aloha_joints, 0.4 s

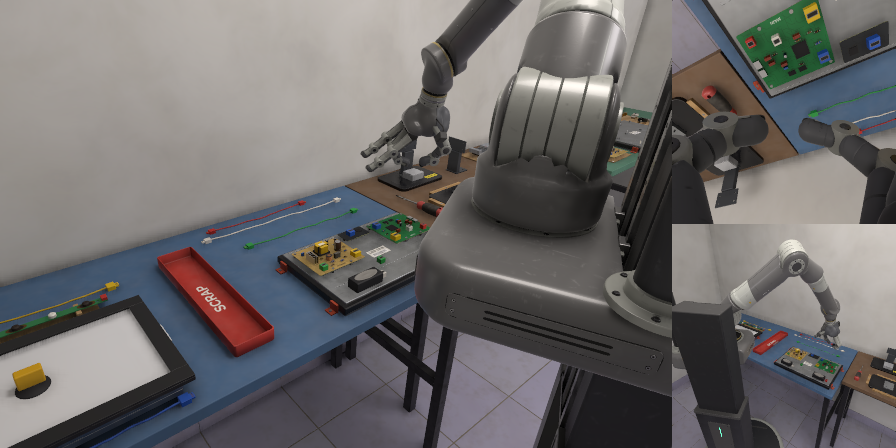R joints 92 45 37 103 -50 34 -77, 360 -536 1030, 20 -17 -96, 80 59 6, 25, tips 0 -25 158, 30 123 158, 0 23 160, -30 123 158. Torso joints 918. Base. Camera 59 583 1447, 37 -80 -46, -90 -43 3
[1.598, 0.785, 0.645, 1.805, -0.865, 0.594, -1.344, 0.16, 0.000, -0.025, 0.158, 0.030, 0.123, 0.158, 0.000, 0.023, 0.160, -0.030, 0.123, 0.158, 0.918, 0.000, 0.000, 0.000]

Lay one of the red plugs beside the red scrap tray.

[1.592, 0.781, 0.640, 1.809, -0.867, 0.591, -1.335, 0.16, 0.000, -0.025, 0.158, 0.030, 0.125, 0.156, 0.000, 0.023, 0.160, -0.030, 0.125, 0.156, 0.918, 0.063, 0.006, 0.205]
